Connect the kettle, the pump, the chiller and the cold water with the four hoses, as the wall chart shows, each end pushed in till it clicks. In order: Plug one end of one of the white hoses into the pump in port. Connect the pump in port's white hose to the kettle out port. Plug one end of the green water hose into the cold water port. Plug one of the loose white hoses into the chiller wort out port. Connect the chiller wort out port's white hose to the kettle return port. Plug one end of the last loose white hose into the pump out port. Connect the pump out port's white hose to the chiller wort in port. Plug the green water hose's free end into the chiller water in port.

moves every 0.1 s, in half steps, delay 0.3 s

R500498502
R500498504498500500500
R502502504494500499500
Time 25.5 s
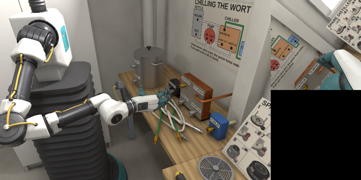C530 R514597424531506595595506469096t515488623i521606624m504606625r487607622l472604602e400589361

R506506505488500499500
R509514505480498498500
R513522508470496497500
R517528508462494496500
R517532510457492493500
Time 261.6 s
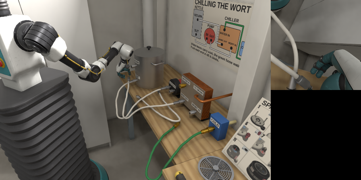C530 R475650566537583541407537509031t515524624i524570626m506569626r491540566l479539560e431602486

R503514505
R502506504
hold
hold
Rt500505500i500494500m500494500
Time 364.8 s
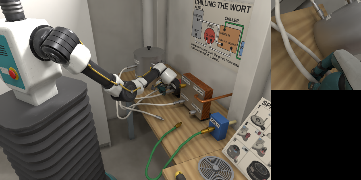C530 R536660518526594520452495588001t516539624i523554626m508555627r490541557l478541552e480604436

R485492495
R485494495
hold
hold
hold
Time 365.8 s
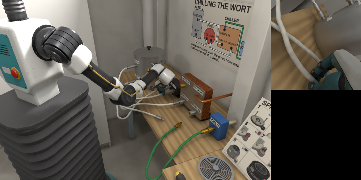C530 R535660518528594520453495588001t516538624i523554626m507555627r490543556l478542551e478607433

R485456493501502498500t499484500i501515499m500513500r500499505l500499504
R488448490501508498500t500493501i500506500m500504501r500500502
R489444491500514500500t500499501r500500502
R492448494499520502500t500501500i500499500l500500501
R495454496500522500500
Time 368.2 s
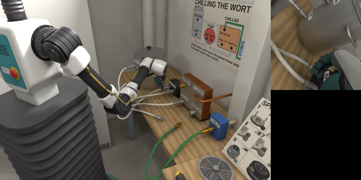C530 R530643507533594510486495599022t515530623i523567625m506567624r490540565l479539559e472614421

R484508444502532501500
R489508446500532500500
R489512446499532502500
R490514450499532502500
R492516451499530502500
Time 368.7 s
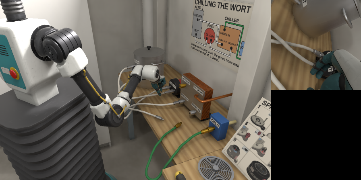C530 R527645492532595500516494598028t515525624i523568626m506568625r490540566l479539560e464618407

R493518449500530500500
R493520449502530501500
R495520451502530501500
R496520452500530500500
R496520455499528502500
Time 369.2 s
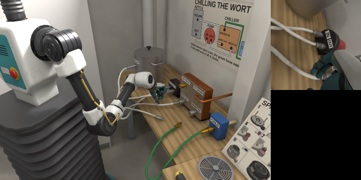C530 R525650480530595493541494591028t515525624i523568626m506568625r490540566l479539560e458619397

R496518462499524502500
R496514471500518500500
R497506485500510500500
hold
hold
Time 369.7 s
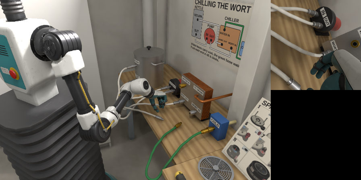C530 R525656468526596487561494579028t515525624i523568626m506568625r490540566l479539560e453619390

R499498502
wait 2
R499498502
hold
R500498503
hold
R499498502
hold
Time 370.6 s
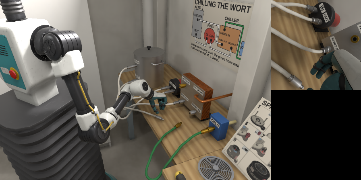C530 R525656468526596486562494578028t515525624i523568626m506568625r490540566l479539560e453619390

R495510503502502501500
R491534508505502507500
R491548511508502509500
R495548509506502508500
R499540504503502505500
R502534501
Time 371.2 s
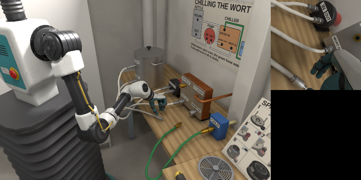C530 R524661469523597488563495578028t515525624i523568626m506568625r490540566l479539560e452620391

R501522498
hold
R500500500
Rt500504500i500494500m500495500
hold
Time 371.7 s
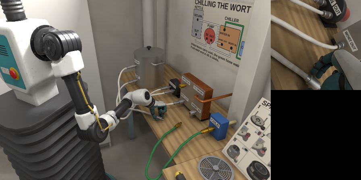C530 R524670469519598490564495577028t515525624i523568626m506568625r490540566l479539560e451620392

Ri500494500m500495500
Rt500503500i500493499m500495500
Rt500503500i500493499m500495500
Rt500499501i500494500m500495500
Rt500505499i500497499m500498499
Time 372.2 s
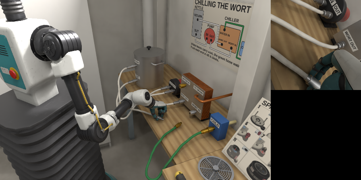C530 R524670469519598491564495577018t515529624i523562626m506562625r490540566l479539560e451620392

R497496500t501516495i499493497m500495497r500500497l500500498
R498476499t503527490i498490495m499491494l501500497
R504450498t503527489i498488495m499489494r500500497
R521440491498502496500t503526490i498486495m499488494r500500497l501501497
R536448483r500500497
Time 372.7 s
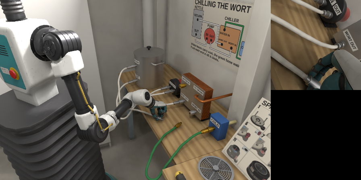C530 R524669469519598490564495577014t515531624i524560625m506560625r490540564l479539558e452620391

R549460476495504496500i497486495r500500497l500500498
R557468473495504496500r500500497l500500498
R562474471
R559474468497498497500r500501497l500501498
R557472464498494499500
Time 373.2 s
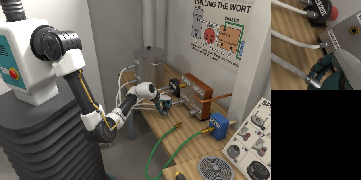C530 R534657464522597487565495575014t515531624i524560625m506560625r490540560l479540554e464615385

R555472463498490499500
R554474462500484500500m500488495r499501499l500501499
R549476461502480501500
R540480468502478501500
R528488479500476500500r500502499
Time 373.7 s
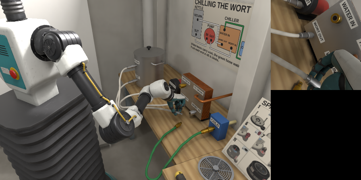C530 R550651454524596488560495580014t515531624i524560625m506560625r490541557l479541552e482600373

R520494488500476497500
R514500493498476496500
R507504498497476495500
R503506503498476493500
R500506506500474494500
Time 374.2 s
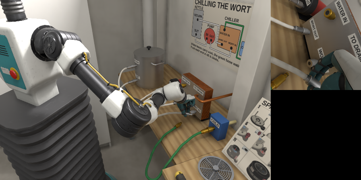C530 R558649449527596493541495591014t515531624i524560625m507560625r490543556l478542551e492584366

R499508507498474496500
R496508507498476496500
R494510510500476497500
R491508511500474497500
R490508512500474500500
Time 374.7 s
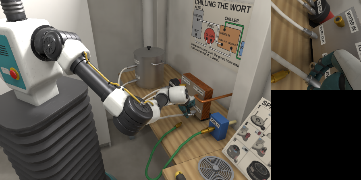C530 R559652450532595498519495598014t515531624i524560625m507560625r490543556l478542551e493584367

R488508511500476503500
R487508512499476504500
R485506514499476504500
R483506517499476507500
R483506517498474509500
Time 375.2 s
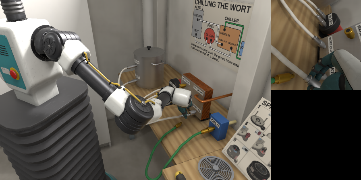C530 R556655454531595506494495600014t516531624i524560625m507560625r490543556l478542551e494585369

R483504517498474509500
R487506518499476507500
R493508518498478506500
R510510519498484506500
R524512518499490504500
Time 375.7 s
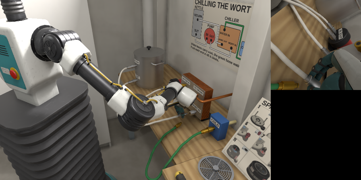C530 R553658458523597512473495596014t516531624i524560625m507560625r490543556l478542551e495589376

R518506513
hold
R498496499
hold
R497496500498500499500
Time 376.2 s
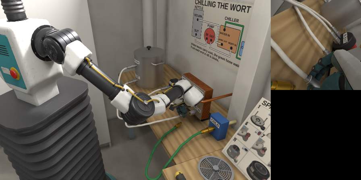C530 R556661462519597512466495594014t516531624i524560625m507560625r490543556l478542551e496593387

R497498500493498496500
R497500503487498494500
R499502504482498493500
R499500504482498493500
R499500504482498493500
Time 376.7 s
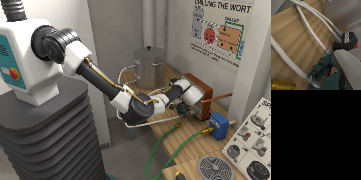C530 R556661461522597508466500594014t516531624i524560625m507560625r490543556l478542551e495595388

R497500503482498493500
R497500503484498494500
R499500502487498494500
R499500502491500495500
hold
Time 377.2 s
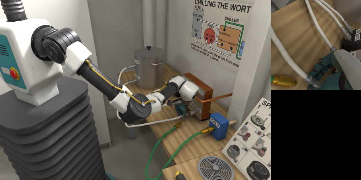C530 R556662462527596493465517592014t516531624i524560625m507560625r490543556l478542551e493599395

hold
hold
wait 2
R496494499
hold
hold
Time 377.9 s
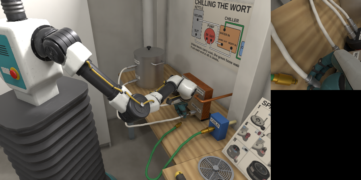C530 R557662462529595489465521591014t516531624i524560625m507560625r490543556l478542551e492600397

hold
R499496502493500502500
R500496503485500505500
R498494506480500504500
R498494506480500504500
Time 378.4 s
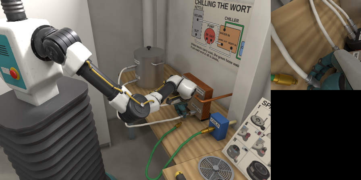C530 R556662462529595488465522591014t516531624i524560625m507560625r490543556l478542551e492600397

R499494504480500504500
R499494504480500504500
R497494503482500503500
R497494503483502501500
R499494502489502501500
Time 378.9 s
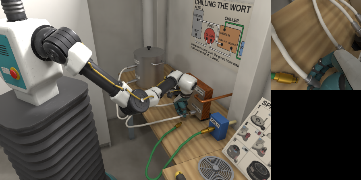C530 R557662462524593471464536586014t516531624i524560625m507560625r490543556l478542551e492601411

R497496500
hold
hold
R502494501
R505494504
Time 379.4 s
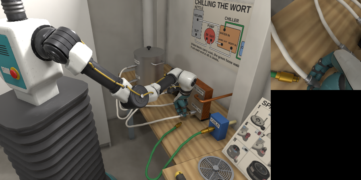C530 R557662462523590464464543583014t516531624i524560625m507560625r490543556l478542551e492600417

R507494504
R506496502
R507494504
R506496502
hold
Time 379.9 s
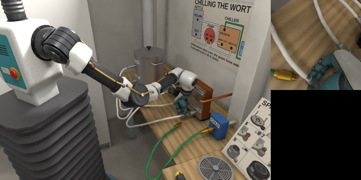C530 R558661463523590464464543583014t516531624i524560625m507560625r490543556l478542551e493599419

hold
R497494497
R493494496
R490496497
R490496497
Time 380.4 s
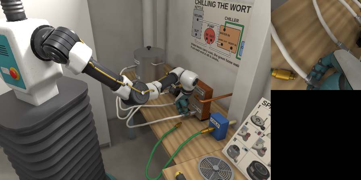C530 R559661463523590464464542583014t517531624i524560625m507560625r490543556l478542551e493599420

hold
R496494499
hold
hold
R497498500
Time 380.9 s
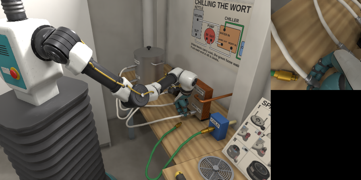C530 R558661463523590464464543583014t517531624i524560625m507559625r490543556l478542551e493600418

R499498502
R503496503
R505496504
R506496502
R506496502
hold
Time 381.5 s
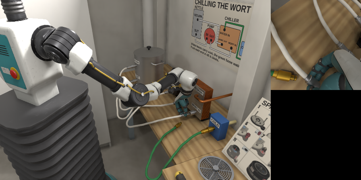C530 R559661463523590464464543583014t517531624i524560625m507559625r490543556l478542551e493599420

Ri498486495m498489496
hold
hold
R498494499
R493494496
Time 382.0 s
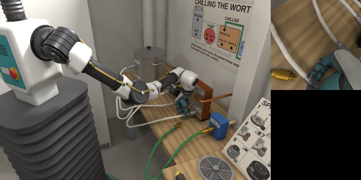C530 R559662464523590464464542583013t518531624i525560626m506559625r490543556l478542551e493598421

R491496495
R490496497
Rt500526490
hold
hold
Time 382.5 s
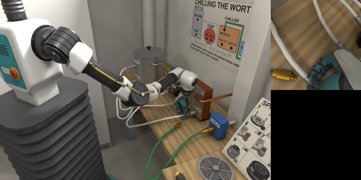C530 R558662463523590464464542583013t517531624i525560626m506559625r490543556l478542551e493600419

hold
R498492499
R498488499
R498488499
R498490499
R503494500
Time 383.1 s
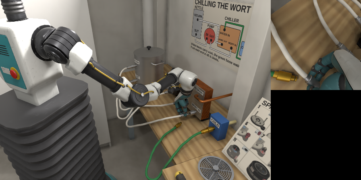C530 R558661463523590464464542583013t517531624i525560626m506560626r490543556l478542551e493600418

R506494502
R507496504t499525490
R506496502
hold
hold
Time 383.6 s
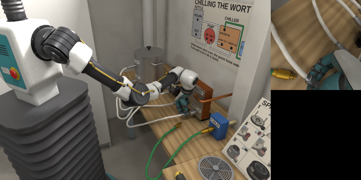C530 R559660463523590464464542583014t517531624i525560626m506560626r490543556l478542551e493598420

R502496501503496497500t500529488i496484494m499487493
R504496501502496494500t501532486i496482493m499485492
R509496502502496494500
R510494503502496494500i497481492
R509494502
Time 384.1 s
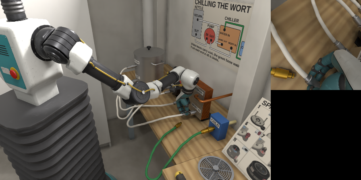C530 R560661464525590465463542583013t516532624i524561626m505560626r490543556l478542551e494598420

R504494501
hold
hold
R502494501t499517495i498490497m501492497
R498494499503498497500t500500499i500499500m500499500
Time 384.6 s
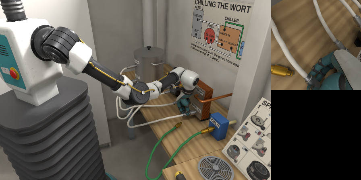C530 R561661464527590466463542583013t517532624i524560626m505559625r490543556l478542551e494598420

R490496494505492491500t500498500i500502500m499502500
R476500488506486484500t500496500i500504500m499504500
R463504482510480479500t499494500i500508499m500508499r500499502l500499502
R459506478512478476500m501507499r500500504l500499504
R466504484510482482500t499498500i500504499r500499504l500499503
R479502490506490490500i499500500m501501500r500497504l501498503
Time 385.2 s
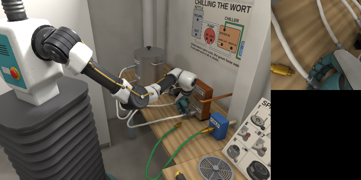C530 R559661463536589471460543581020t517528624i524564626m504563626r490543556l478541551e490603408

R491500498504496495500i500499500r500497504l501498503
R497500500501498498500r500498504l501499503
R499498502r500500502
Rr500500502l500500502
Rt499503500i500496500m500495500r500501502l500500502
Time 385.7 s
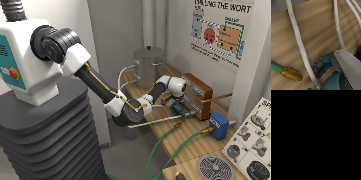C530 R554662460549585482456542580029t516525624i524569625m506569625r490540563l479539557e486605397

hold
Rt500503500i500496500m500495500
Rt500503500i500496500m500495500
Ri500496500m500495500
Rt500503500i500495500m500495500
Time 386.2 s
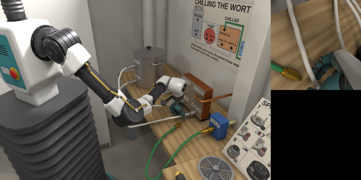C530 R554662460549585482456542579021t515528624i524565625m506564625r490540566l479539560e486605397

Rt500503500i500495500m500495500
Rt500503500i500495500m500495500
Rt500503501i500495500m500495500
Rt500503501i499494500m500494500
Rt500505500i499494499m500494499
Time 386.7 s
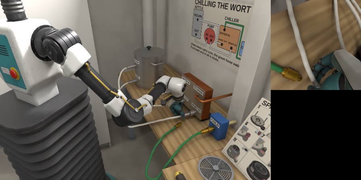C530 R554663460549585482456542580010t515532624i524558626m506557626r490540566l479539560e486605397

Rt500507500i499492499m500492499
Rt500503499i499491498m500496498
R507494501t500512497i498492497m500493496
R515490505t502527490i496485494m499485492r500500498l500501498
R520488507t504539483i494480491m498479488r500500497l501500497
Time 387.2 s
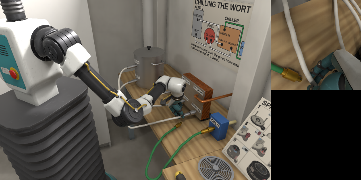C530 R553662460549585482456542580008t515532626i525556627m506554628r490540566l479539560e486605397

R526490509t504541480i493478490m496477487r500500497l501500497
R529492509r500500497l501501497
R531492510r500500497l501500497
R526492509r500500497l500500498
Rr500500497l500500498
